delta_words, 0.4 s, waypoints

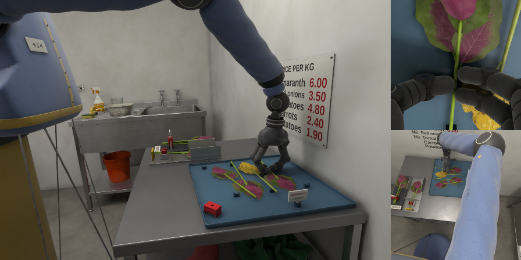R 261 357 762, -8 100 5, -99 -7 -14, 1, tips 0 -13 159, 15 12 160, -15 10 160. Base. Camera 368, -1 23 97, 100 6 0

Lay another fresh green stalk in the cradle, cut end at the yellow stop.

R up 3 cw 1 close 1t500503498i500498499m500497498 B501500500
